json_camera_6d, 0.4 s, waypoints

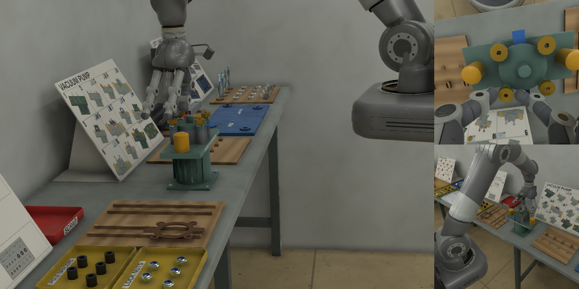R -96 -94 1643, 6 96 27, -38 27 -88, 26, tips 0 -26 176, 30 124 158, 0 23 178, -30 122 159. Base. Camera 541, -6 -96 -27
{"arm": {"position": [-0.096, -0.094, 1.643], "rotation": [0.922, 0.053, -0.384, -0.384, 0.273, -0.882], "gripper": 0.026, "thumb": [0.000, -0.026, 0.176], "index": [0.030, 0.124, 0.158], "middle": [0.000, 0.023, 0.178], "ring": [-0.030, 0.122, 0.159]}, "base": [0.000, 0.000, 0.000]}

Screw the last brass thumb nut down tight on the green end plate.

{"arm": {"position": [-0.097, -0.094, 1.643], "rotation": [0.902, -0.167, 0.399, 0.429, 0.225, -0.875], "gripper": 0.024, "thumb": [0.000, -0.024, 0.176], "index": [0.030, 0.125, 0.157], "middle": [0.000, 0.021, 0.178], "ring": [-0.030, 0.125, 0.156]}, "base": [0.000, 0.000, 0.000]}
